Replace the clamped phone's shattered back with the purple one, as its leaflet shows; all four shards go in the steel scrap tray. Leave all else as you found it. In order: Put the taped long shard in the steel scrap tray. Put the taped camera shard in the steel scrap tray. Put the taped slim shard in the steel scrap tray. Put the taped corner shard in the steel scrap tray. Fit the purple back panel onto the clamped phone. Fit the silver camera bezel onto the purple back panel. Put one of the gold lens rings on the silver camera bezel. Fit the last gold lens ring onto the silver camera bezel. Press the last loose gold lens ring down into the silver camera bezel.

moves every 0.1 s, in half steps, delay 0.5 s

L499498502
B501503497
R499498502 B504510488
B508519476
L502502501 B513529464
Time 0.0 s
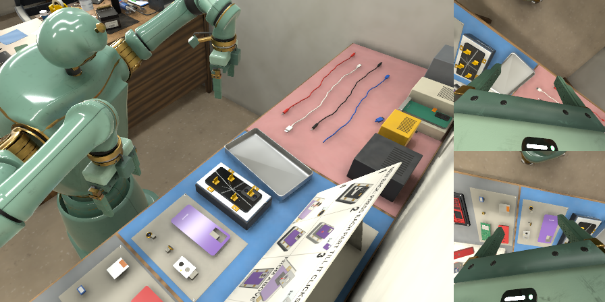C547 R439650354499600500532501595110e393617303 L497643448500600500533500595110e475605515

B517536455
B519541449
R498500499 B521546443
B521547442
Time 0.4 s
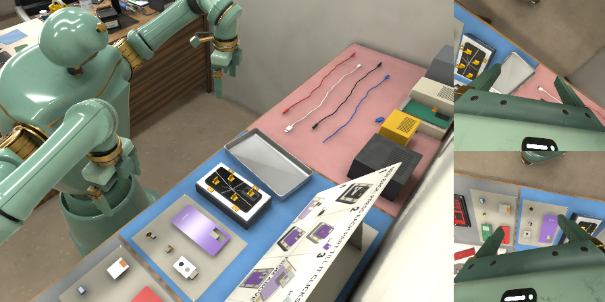C547 R438650355499600500535501594110e391617306 L500643446500600501536499593110e481605515

B521546443
B520543446
B518537453
B514531462
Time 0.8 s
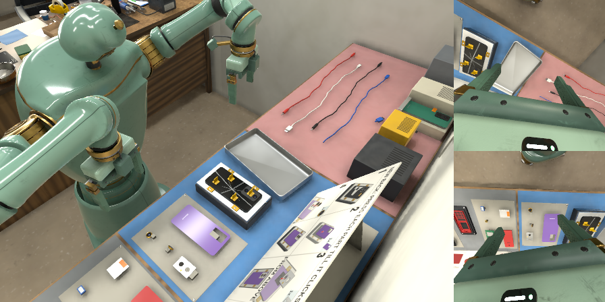C547 R438650358499600500549501587110e383617317 L513644438500600501550499586110e505605509

B510523472
B506514483
hold
hold
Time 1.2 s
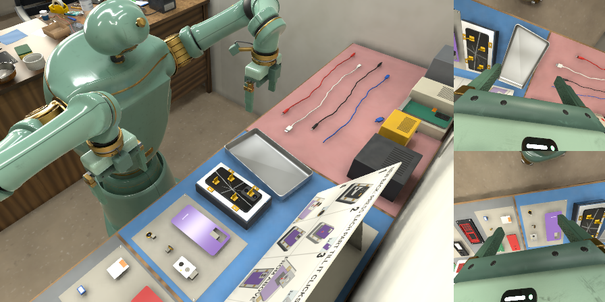C547 R438650361499600500564501577110e377617329 L526644427500600501565500576110e529605499

hold
hold
R512508491500526500480 L495506496500494500460
R522518482500556500500 L486512489500488500460
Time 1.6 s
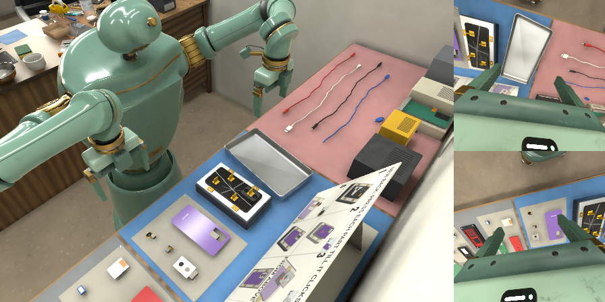C547 R438650362499600500567501574110e375617334 L529644424500600501568500573110e536605494

R527524478500574500500 L479520481500480500460
R530524478500586500500 L474526475500470500460
R529522479498590499500 L469530471500456500469
R525520481498592499500 L466532468500446500500
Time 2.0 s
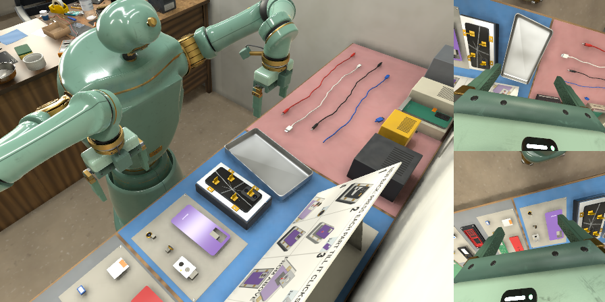C547 R439651361499600500573501568108e376618333 L529644424500600500567499575095e536605494

R522518482498592499500 L466532468497444500500
R521516483498590499500 L468532470497444500500
R522516484501592498500 L469532471500442500500
R521518483501592498500 L469530471500442500500
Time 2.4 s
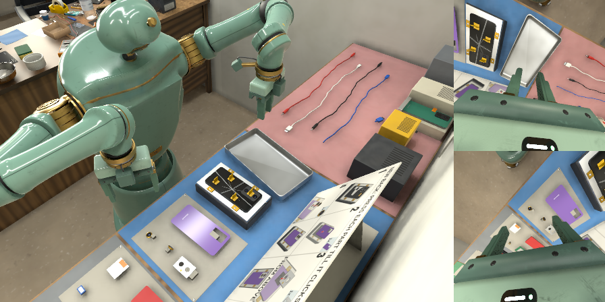C547 R445656356499600500599501512090e381621332 L523650418500600501547499588024e535604489

R521518483498592499500 L469528471497442500500
R522516484498590499500 L471528472497444500500
R522518484500590500500e521532496 L469530471499444502500
R522520482500590500500 L466534468499442502500
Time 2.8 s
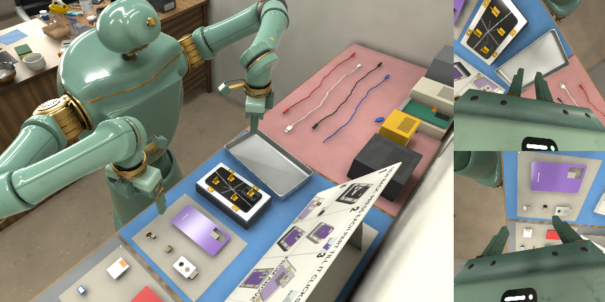C547 R450660352499600500583501444090e385626331 L516658412500600501504499600024e532600482

R523520480498590499500 L463536466500444500500e467482454
R525518481498592499500 L460536464500450500500e441460446
R529524479500592500500e522518502 L465532467500464500500e433456450
R533528475500588500500 L471528472498476499500e445472457
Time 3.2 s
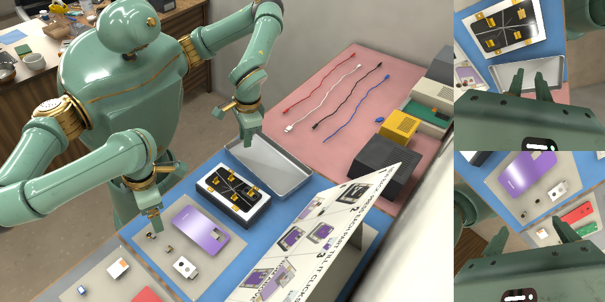C547 R456664348499600500526501404090e389631330 L509665405500600500460500592024e528597474

R533526475498560499500 L480522480497490500500e471492472
R529522479498528499500 L487514487e485500483
R517512488498510499500 L492504494
hold
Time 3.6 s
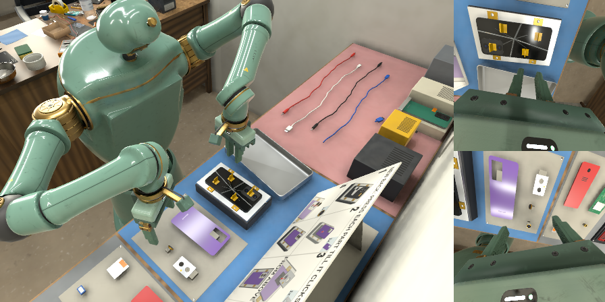C547 R461669343499600501458500409090e394636330 L502673397500600501430499571024e517591463

R499498502
L499500502
hold
hold
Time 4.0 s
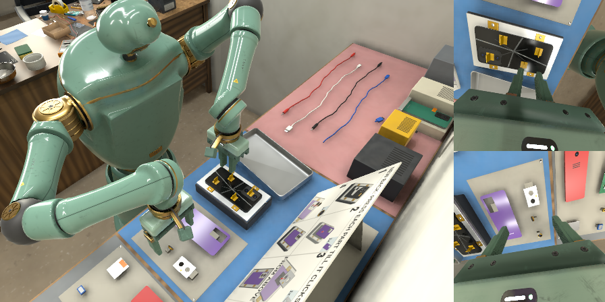C547 R467674338499600500433500426090e399640330 L499677394500600500426500568024e512590458

hold
R499496502
hold
hold
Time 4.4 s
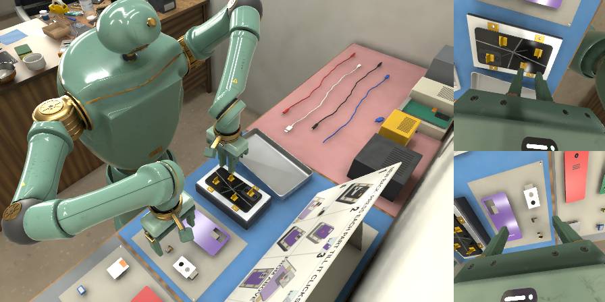C547 R467674338500600500433500426090e399640330 L498677394500600500427500568024e512590458

hold
L508512493
L517526488500498500500
L515536491
L507538495
L501522498
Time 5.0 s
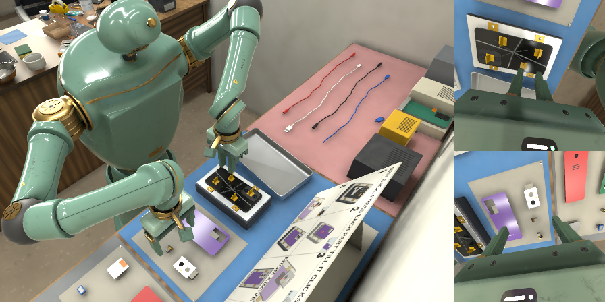C547 R467674339500600500433500426090e399640330 L498677394500600500427500568024e512590458

L499506502
hold
hold
hold
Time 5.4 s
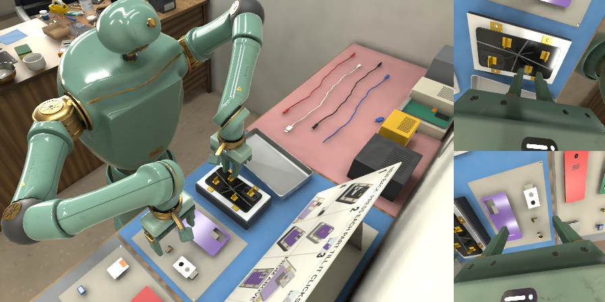C547 R467674338500600500433500426090e399640330 L501683392500600500426500567024e514594455

hold
hold
L500496500
hold
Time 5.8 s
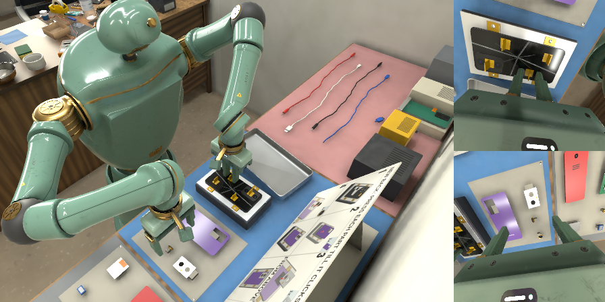C547 R467674339500600500433500426090e399640330 L501685392500600500426500567024e514595455

hold
L499500502
hold
L499500502500500500476
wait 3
L502492504
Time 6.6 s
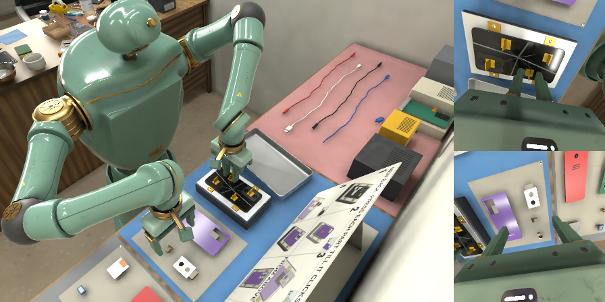C547 R467674339500600500433500426090e399640330 L501685392500600500426500567023e514595455

L505480509
L517474526
L537482550
L553490569500504500500
L561496578501510498500e553508582
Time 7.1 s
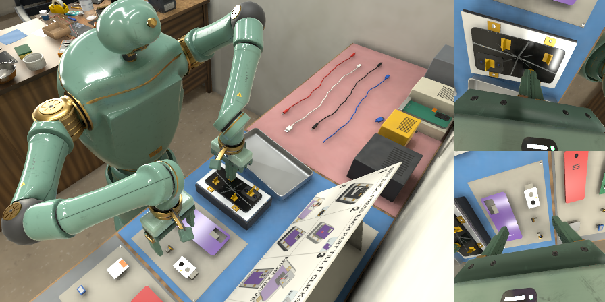C547 R467674338500600500433500426090e399640330 L501684392500600500426500567000e514594455

L563498582501514498500e555518589
L566500585503516500500e554528596
L564506583503514500500e548536594
L563518582501510498500e544548590
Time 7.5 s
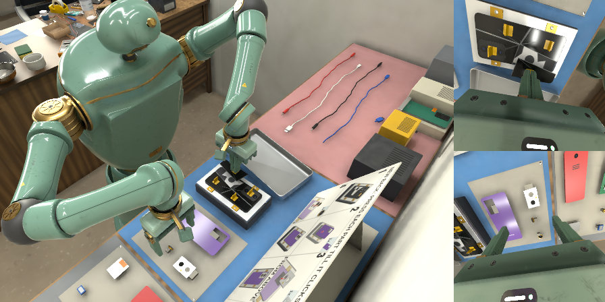C547 R467674338500600500433500426090e399640330 L508681400500600500426500568000e519592466

L549538564501506498500e537552570
L526564535e529552525
L509566512e518536496
L502550504
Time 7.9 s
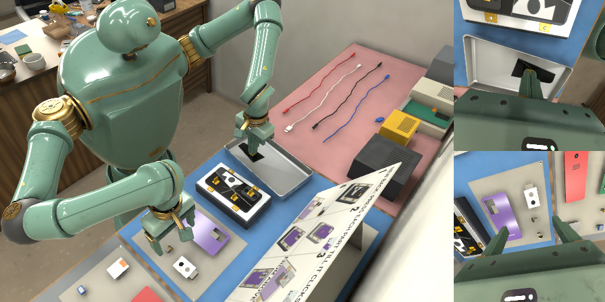C547 R467674339500600500433500426090e399640330 L522680417500600500434500575000e531598487

L500528503
L499512502
hold
hold
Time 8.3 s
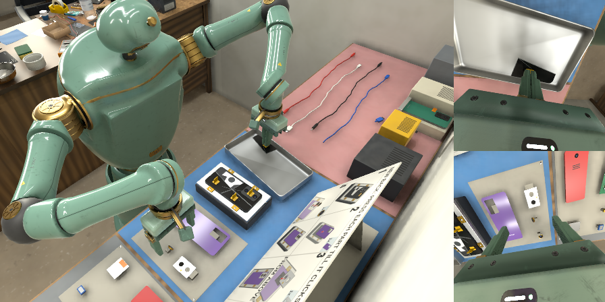C547 R467674339500600500433500426090e399640330 L531691428500600500437500578000e538608495

hold
L500500500500500500524
hold
hold
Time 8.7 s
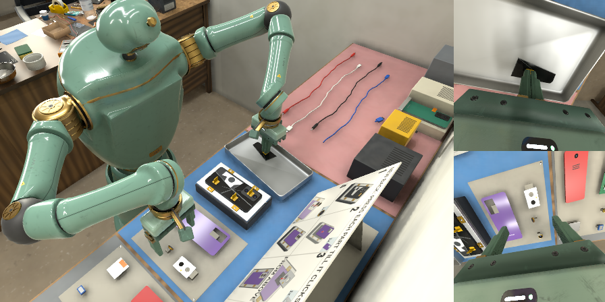C547 R467674339500600500433500426090e399640330 L531696429500600500437500578000e539610494

L499498502
L499488502
L499470502
L497446495
L495424483
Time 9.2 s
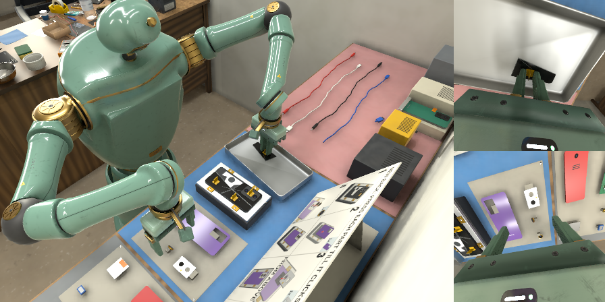C547 R467674339500600500433500426090e399640330 L531696428500600500437500578024e539610494

L486432459500498500500
L475460425500494500500
L470486403502490501500
L467496396502484501500
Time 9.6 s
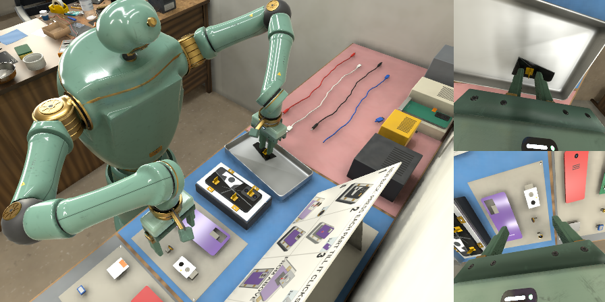C547 R467674339500600500433500426090e399640330 L531692428500600500437500578024e537607495

L466500397500482500500
L468500398498486499500
L469502400497492500500
L470504403
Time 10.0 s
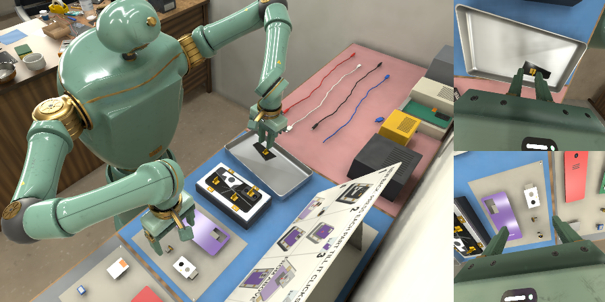C547 R467674339500600500433500426090e399640330 L527680416500600500434500576024e532601481

L475512422
L484524452
L494524478
hold
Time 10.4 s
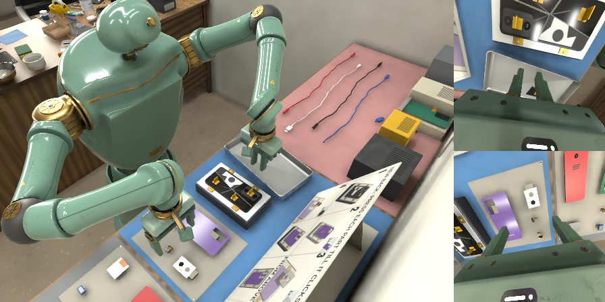C547 R467674339500600500433500426090e399640330 L519680393500600502427499568024e524603459

hold
hold
hold
L500500500500500500476
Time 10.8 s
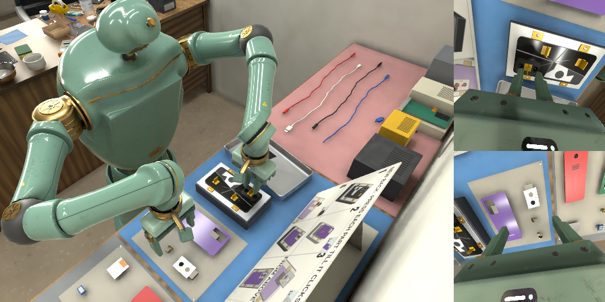C547 R467674338500600500433500426090e399640330 L515684379499600501426499567024e519609448

hold
L499498502
hold
L502490507
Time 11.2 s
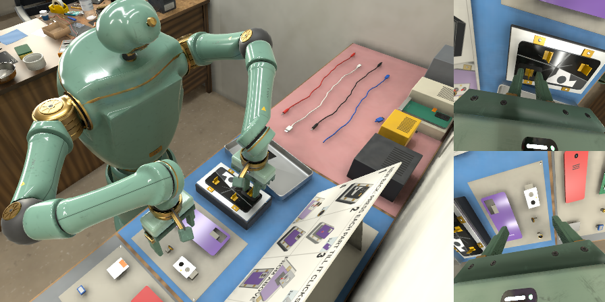C547 R467674339500600500433500426090e399640330 L515685378500600500426499567024e519609448

L509478512
L528474529
L554484555500502500500
L571492571500508500500
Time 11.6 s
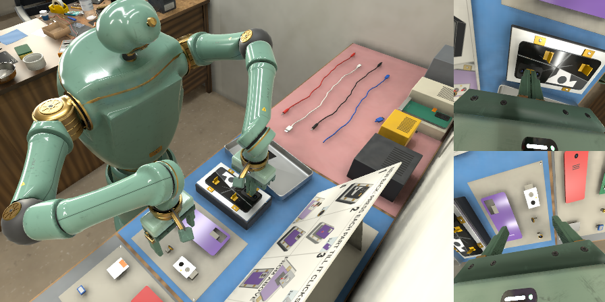C547 R467674338500600500433500426090e399640330 L515685378500600500426499568000e519609448

L580496580500516500500
L580500583500518500500
L580506583501516498500
L567528567501512498500
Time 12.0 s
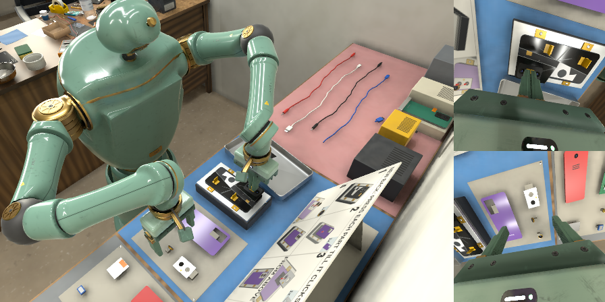C547 R467674338500600500433500426090e399640330 L520681383500600500426500568000e524607455

L541564542e523532528
L520574520
L507556508
L500532503
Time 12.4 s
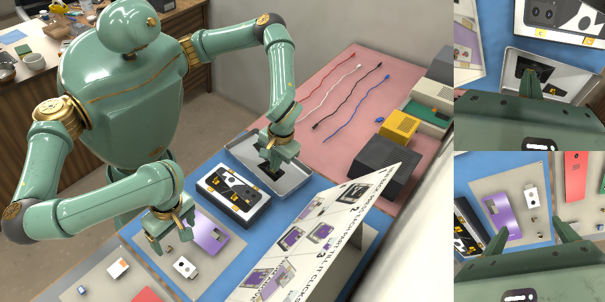C547 R467674339500600500433500426090e399640330 L538681400500600500435500576000e534608473

hold
hold
L500500500
hold
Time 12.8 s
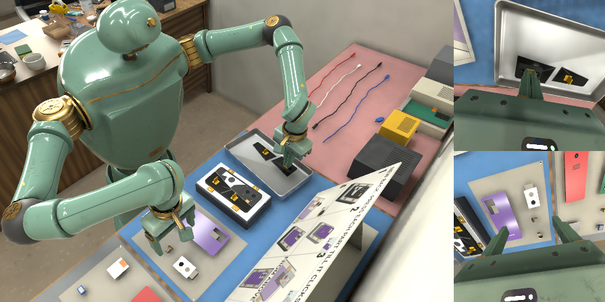C547 R467674338500600500433500426090e399640330 L546693408500600500438500578000e538615476

L499500502500500500524
hold
hold
hold
L498486499
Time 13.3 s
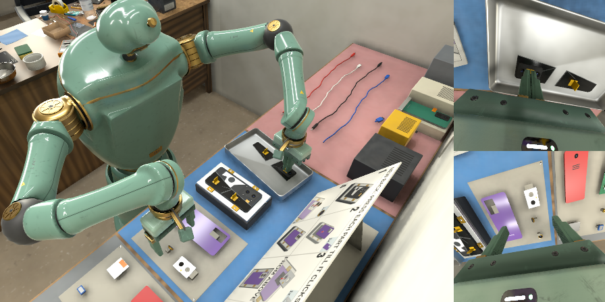C547 R467674339500600500433500426090e399640330 L546696408500600500437500578000e538616476

L498468499
L494446495
L484424488
L462428470500498500500
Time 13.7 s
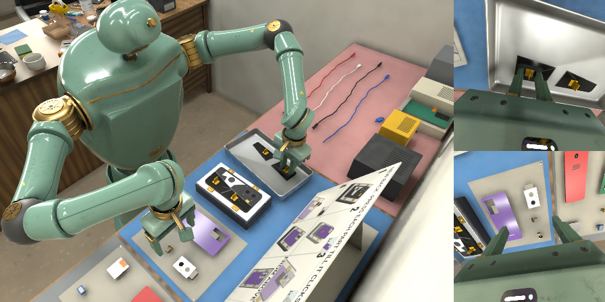C547 R467674339500600500433500426090e399640330 L546696408500600500437500578024e538616476

L434460448500494500500
L417486435500488500500
L412496431500484500500
L413498432500484500500
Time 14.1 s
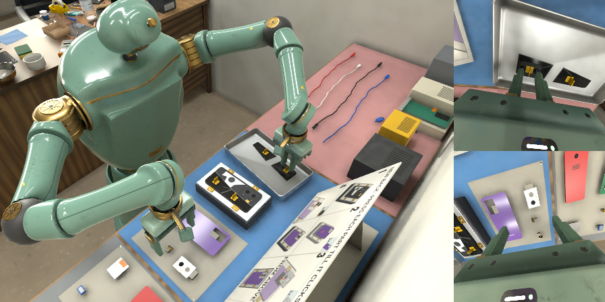C547 R467674339500600500433500426090e399640330 L545688407500600500437500578024e536611476

L412498431499486502500
L415500433499492502500
L417504435500496500500e440498430
L432512447e448502444
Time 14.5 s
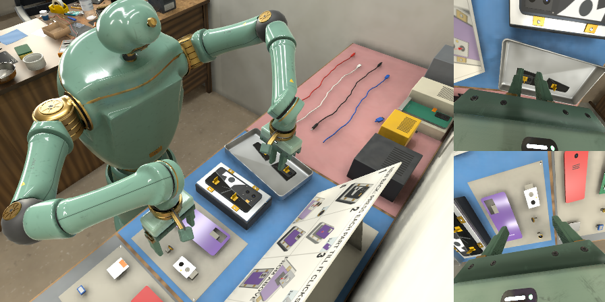C547 R467674338500600500433500426090e399640330 L530680396500600500432500574024e529606464

L461524469e469508465
L484526488
L495510496
hold
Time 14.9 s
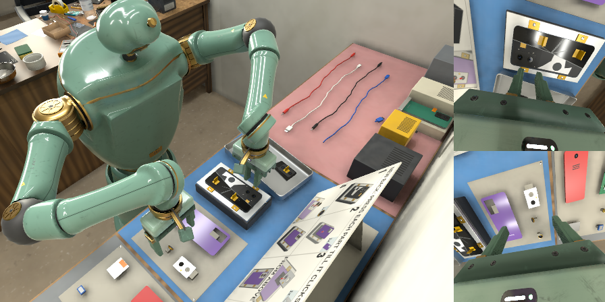C547 R467674339500600500433500426090e399640330 L511681381500600501426499567024e517605448

hold
hold
L502500501500500500476
hold
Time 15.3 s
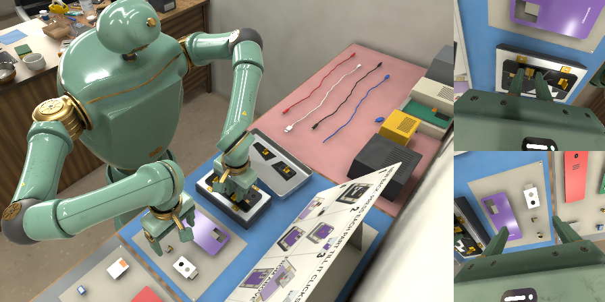C547 R467674338500600500433500426090e399640330 L503685375500600501426500567024e512607443

L499498502
hold
L503492505
L509478512
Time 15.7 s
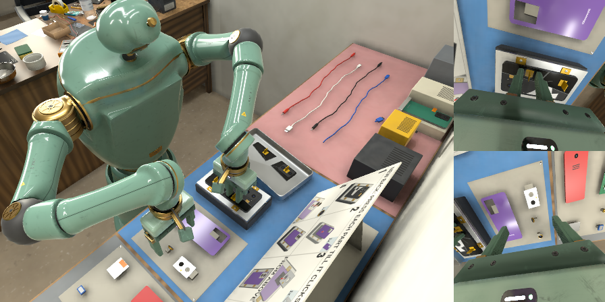C547 R467674338500600500433500426090e399640330 L503685374500600500426500567019e512607443

L523474528500502500500
L546482551500504500500
L564492571500508500500
L571498581499514502500
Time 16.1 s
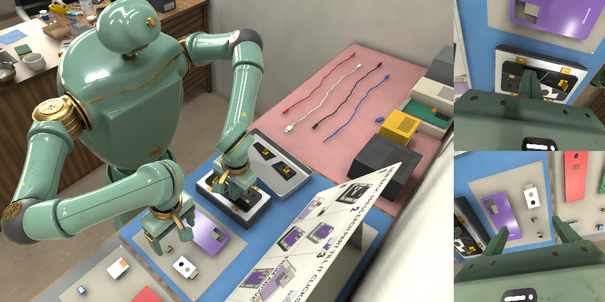C547 R467674338500600500433500426090e399640330 L503685375500600501426500567000e512606443

L574504584500518500500
L574510584501518498500
L560530570501514498500
L535562540
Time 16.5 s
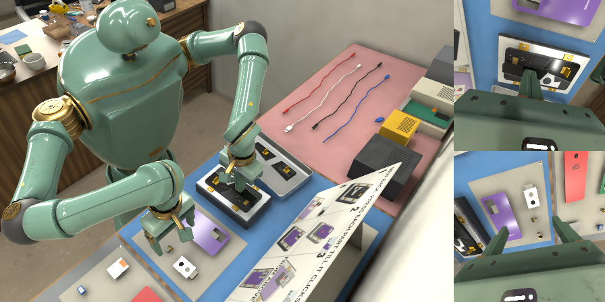C547 R467674338500600500433500426090e399640330 L511681383500600500427500569000e520603454

L515574517502500501500
L503558505
L499530502
L499510502
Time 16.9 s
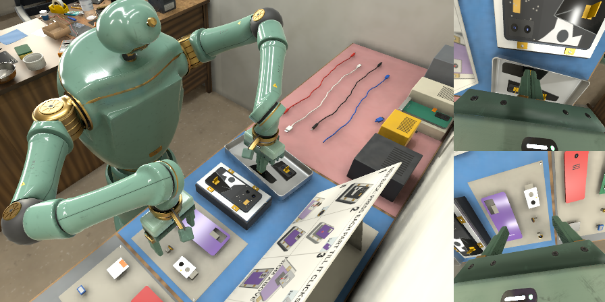C547 R467674339500600500433500426090e399640330 L527683400500600499437501577000e531605471

hold
hold
L499500502500500500524
hold
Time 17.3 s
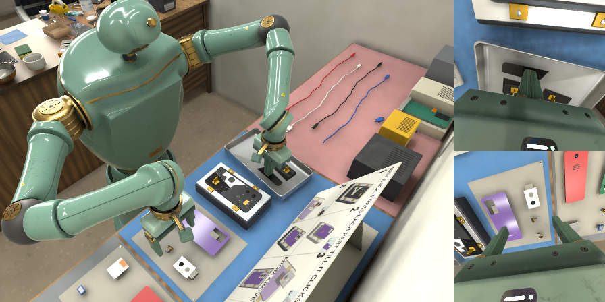C547 R467674338500600500433500426090e399640330 L530696403500600500437500578000e534611470

hold
hold
L500488500e493486499
L500468500e491476505
L491442498e488470509
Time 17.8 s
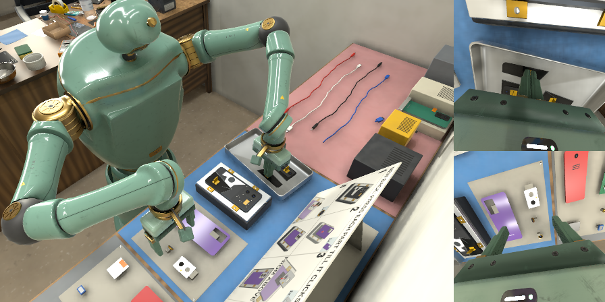C547 R467674339500600500433500426090e399640330 L530697404500600500437500578024e534611470

L479422494
L455430483500496500500
L419458470500488500500
L397484463500482500500
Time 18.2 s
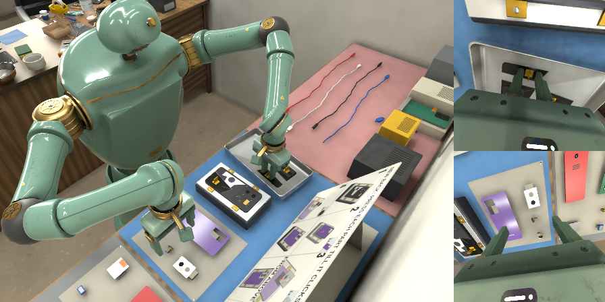C547 R467674339500600500433500426090e399640330 L530695404500600500437500578024e533609470

L394496460500480500500e439462442
L396500461500486500500e418454436
L396502464500494500500e413460439
L417510470e430478450
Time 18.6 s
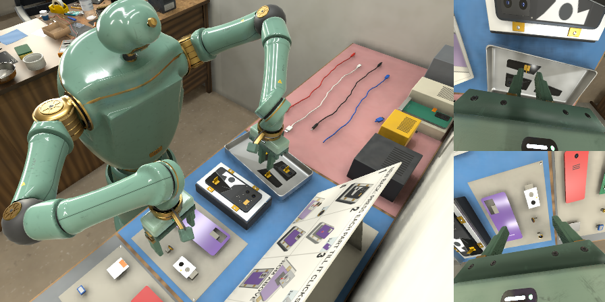C547 R467674339500600500433500426090e399640330 L523681401500600500435500576024e527600468

L452524483e463498466
L478526493e486506482
Le498506493
L498500499499500502500
